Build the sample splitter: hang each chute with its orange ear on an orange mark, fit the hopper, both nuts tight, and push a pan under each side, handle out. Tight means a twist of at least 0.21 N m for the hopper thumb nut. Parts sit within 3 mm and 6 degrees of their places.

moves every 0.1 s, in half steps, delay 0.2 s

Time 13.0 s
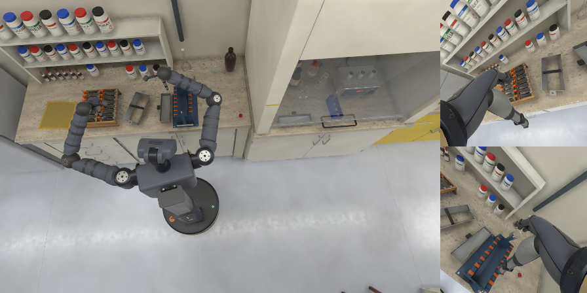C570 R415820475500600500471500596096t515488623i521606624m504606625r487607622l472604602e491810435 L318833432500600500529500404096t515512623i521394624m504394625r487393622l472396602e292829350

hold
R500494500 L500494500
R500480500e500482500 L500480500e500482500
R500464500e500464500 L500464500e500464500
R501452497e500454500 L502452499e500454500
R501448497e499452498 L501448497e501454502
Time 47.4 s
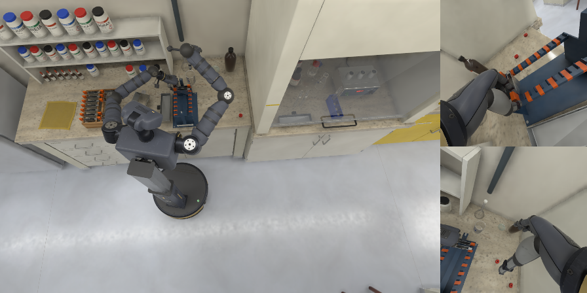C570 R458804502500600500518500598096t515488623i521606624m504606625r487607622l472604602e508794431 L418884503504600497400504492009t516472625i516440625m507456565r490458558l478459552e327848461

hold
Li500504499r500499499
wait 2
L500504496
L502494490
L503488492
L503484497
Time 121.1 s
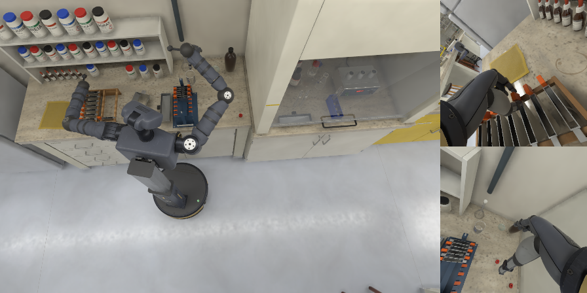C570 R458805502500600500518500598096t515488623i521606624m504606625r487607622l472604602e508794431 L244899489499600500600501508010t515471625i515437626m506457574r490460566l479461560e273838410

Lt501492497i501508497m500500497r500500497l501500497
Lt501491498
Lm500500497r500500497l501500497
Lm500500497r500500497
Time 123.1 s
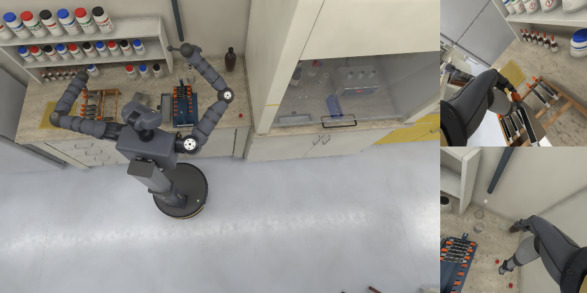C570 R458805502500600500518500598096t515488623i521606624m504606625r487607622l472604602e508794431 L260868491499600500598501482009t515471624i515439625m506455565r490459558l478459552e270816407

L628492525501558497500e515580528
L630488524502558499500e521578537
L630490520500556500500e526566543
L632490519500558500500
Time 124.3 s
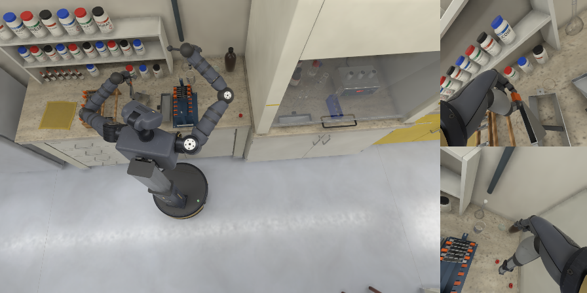C570 R458805502500600500518500598096t515488623i521606624m504606625r487607622l472604602e508794431 L344862501499600500511500401009t515471624i515439625m506455565r490459558l478459552e288848433

L627490484501558497500
L628490481501556497500
L629490478499556498500
L627488475500558500500
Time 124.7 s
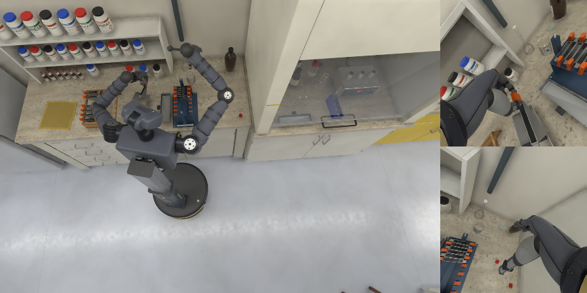C570 R458805502500600500518500598096t515488623i521606624m504606625r487607622l472604602e508794431 L375860499500600501463501407009t515471624i515439625m506455565r490459558l478459552e302852444

L626490473500558500500
L627490470499556498500
L628490468499556498500
L626488469501558497500
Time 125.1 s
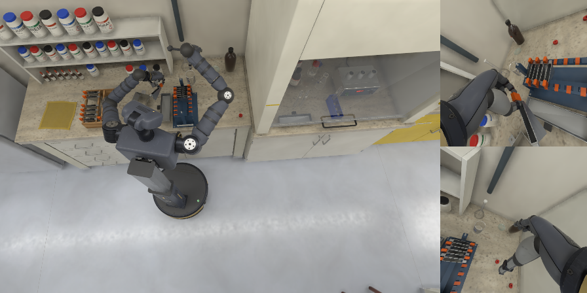C570 R458805502500600500518500598096t515488623i521606624m504606625r487607622l472604602e508794431 L399858495500600500432500427009t515471624i515439625m506455565r490459558l478459552e319853455

L625490471502556499500
L622490473500554500500
L604492477499546498500
L582492482499538498500
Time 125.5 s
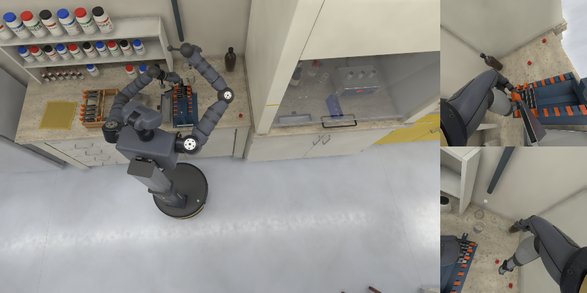C570 R458805502500600500518500598096t515488623i521606624m504606625r487607622l472604602e508794431 L429855488500600500406500466009t515471624i515439625m506455565r490459558l478459552e339851462

L555494490499526498500
L532496494499514498500
L513498499502506499500
L502500499
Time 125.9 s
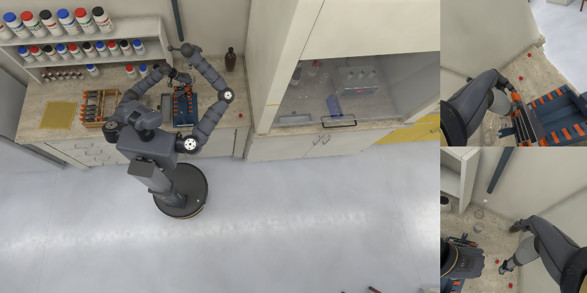C570 R458805502500600500518500598096t515488623i521606624m504606625r487607622l472604602e508794431 L445854484500600500400500490009t515471624i515439625m506455565r490459558l478459552e355847464

hold
hold
hold
hold
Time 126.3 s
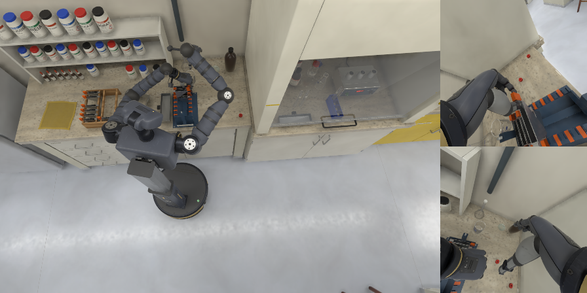C570 R458805502500600500518500598096t515488623i521606624m504606625r487607622l472604602e508794431 L446854484500600500400500492009t515471624i515439625m506455565r490459558l478459552e357846464

L500498500
hold
hold
hold
L500510500
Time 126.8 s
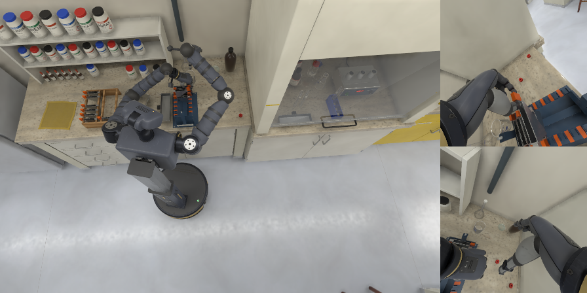C570 R458805502500600500518500598096t515488623i521606624m504606625r487607622l472604602e508794431 L446854484501600500400501492009t515471624i515439625m506455565r490459558l478459552e357846465

L500522500
L498540501499500503500
L498556501500500504500
L497570499
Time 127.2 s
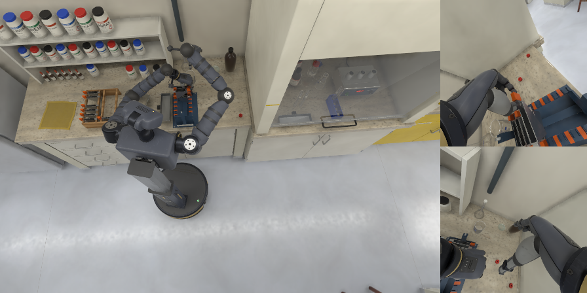C570 R458805502500600500518500598096t515488623i521606624m504606625r487607622l472604602e508794431 L446857484501600500400501492009t515471624i515439625m506455565r490459558l478459552e357848464

L499576498
L498572501
L498562501
L496548502
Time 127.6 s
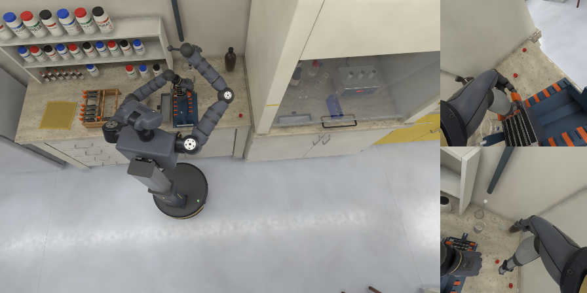C570 R458805502500600500518500598096t515488623i521606624m504606625r487607622l472604602e508794431 L446872484499600500400499492009t515471624i515439625m506455565r490459558l478459552e355854461

L494534505
L494524505
L495518502
L496514500
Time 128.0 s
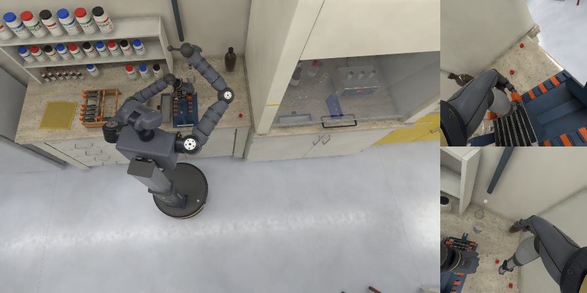C570 R458805502500600500518500598096t515488623i521606624m504606625r487607622l472604602e508794431 L445881485499600500400499492009t515471624i515439625m506455565r490459558l478459552e353860458

L497512499
hold
hold
hold
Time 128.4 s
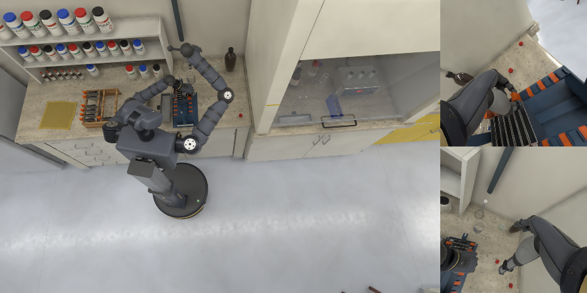C570 R458805502500600500518500598096t515488623i521606624m504606625r487607622l472604602e508794431 L444885485499600500400499492009t515471624i515439625m506455565r490459558l478459552e351861457

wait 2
Lt500496499i500503499
L500496500t499500500i500501500
L500488500t500502500i500499500
L500474500t500503500i500497500
L497452499t501503500i500496500
L488438499t500507500i499491500m500500502r500500502l500500502
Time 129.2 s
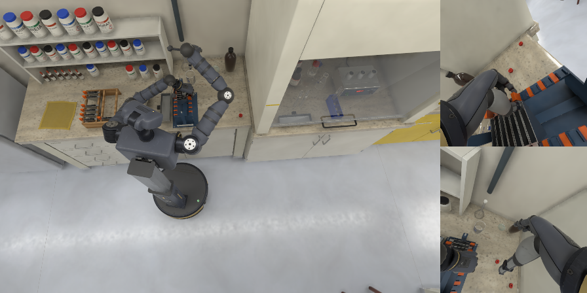C570 R458805502500600500518500598096t515488623i521606624m504606625r487607622l472604602e508794431 L444884485499600500400499492011t515472625i515438626m506455565r490459558l478459552e352861458

L463448495t500508500i499489500m500499503
L431470494503500501500i500491500m500501506r500501506l501503503
L401492495m500501505l501502503
L378504494503500501500m500501505r500501504l500500503
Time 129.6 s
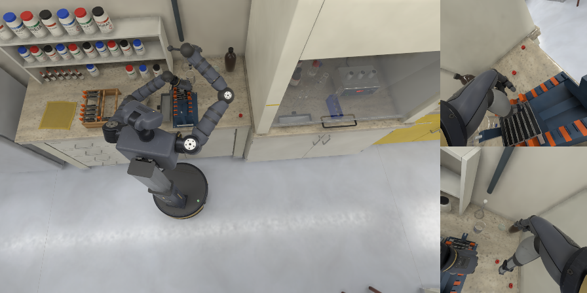C570 R458805502500600500518500598096t515488623i521606624m504606625r487607622l472604602e508794431 L441873485499600500400499492022t515479625i515429626m506455567r490459559l478459554e350857460

L369512492504500500500l500500503e379508465
L368512490504500500500r500500502
L369512492503500501500m500500501
L369512492503502501500l500500501
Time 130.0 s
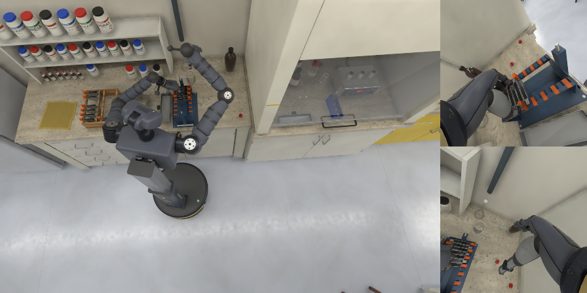C570 R458805502500600500518500598096t515488623i521606624m504606625r487607622l472604602e508794431 L421873484499600503400499491027t515482624i515424626m506456573r490460564l479460557e328859455

L369510492504502500500
L366510491504500500500
L366512491503500501500
L368512490503500501500
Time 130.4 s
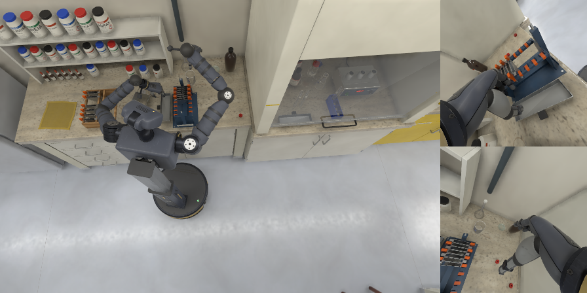C570 R458805502500600500518500598096t515488623i521606624m504606625r487607622l472604602e508794431 L393875482499600507400499492027t515482624i515424626m506456574r490460566l479461559e303857442

L371512487503500501500
L370512485505500502500
L373510486
L378510483503500501500
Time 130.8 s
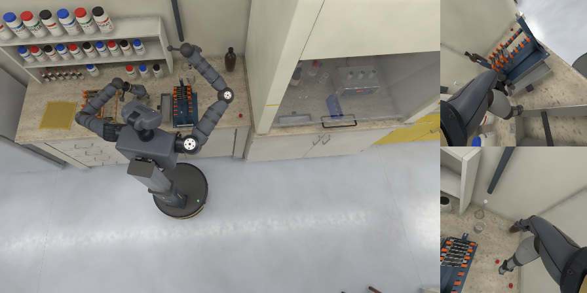C570 R458805502500600500518500598096t515488623i521606624m504606625r487607622l472604602e508794431 L361878479499599510400500492027t515482624i515424626m506456574r490460566l478461559e281846423

L382510483503502501500e471318445
L382510483505500502500e493334457
L378508483e505382458
L372508479504500500500
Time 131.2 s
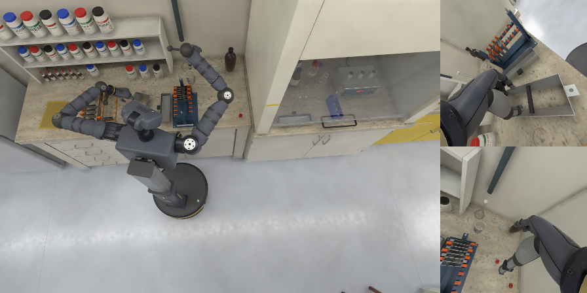C570 R458805502500600500518500598096t515488623i521606624m504606625r487607622l472604602e508794431 L335880476499599513400500493027t515482624i515424626m506456574r490460566l478461559e270816406

L368512477504502500500
L368510477504500500500
L369512474504500500500
L371512473504502500500
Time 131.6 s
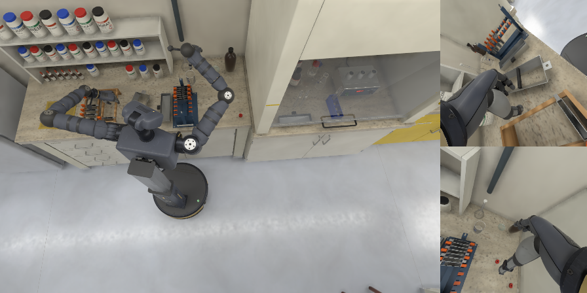C570 R458805502500600500518500598096t515488623i521606624m504606625r487607622l472604602e508794431 L308882472498599517400500492027t515482624i515424626m506456574r490460566l478461559e271797397

L371510473503502503500e493522479
L371510473503500503500e492530486
L375512476503500501500
L379514476503500501500e493538510
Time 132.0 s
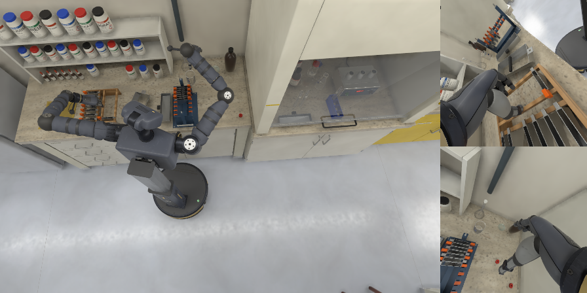C570 R458805502500600500518500598096t515488623i521606624m504606625r487607622l472604602e508794431 L283884467499598520400500492027t515482624i515424626m506456574r490460566l478461559e270798392

L394510480503502501500
L416508485503502501500
L448510491501500502500
L476514496
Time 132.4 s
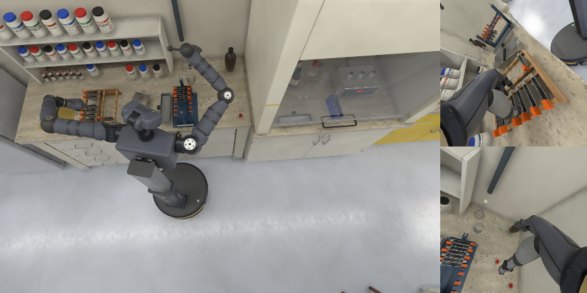C570 R458805502500600500518500598096t515488623i521606624m504606625r487607622l472604602e508794431 L257886461498597523400500492027t515482624i515424626m506456574r490460566l478461559e269806393

L493512499
L498506501
hold
hold
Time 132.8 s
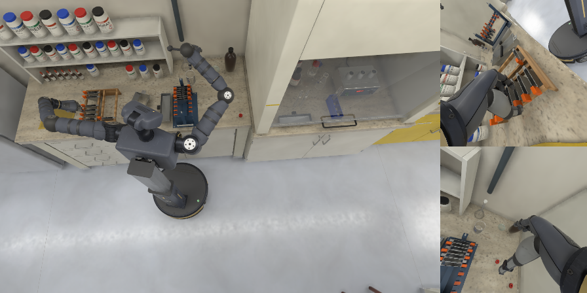C570 R458805502500600500518500598096t515488623i521606624m504606625r487607622l472604602e508794431 L247889460498597524400500492027t515482624i515424626m506456574r490460566l478461559e268809397

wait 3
L502510499t500495500i500506500
L501520497
L500532500502500499500t500495500i500506500
L500540500t500496500i500506500
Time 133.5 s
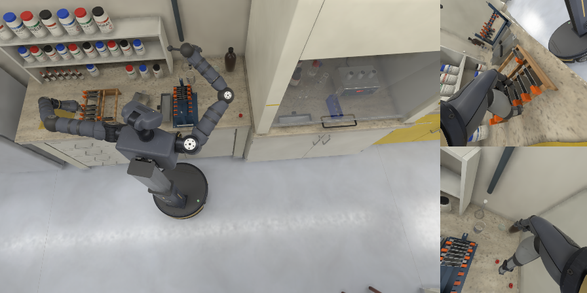C570 R458805502500600500518500598096t515488623i521606624m504606625r487607622l472604602e508794431 L247890460498597524400500492025t515481625i515426626m506456574r490460566l478461559e268810397

L502536499t500496500i500506500
L501526497t500495500i500506500
L502514499t500495500i500506500
Lt500495500i500506500
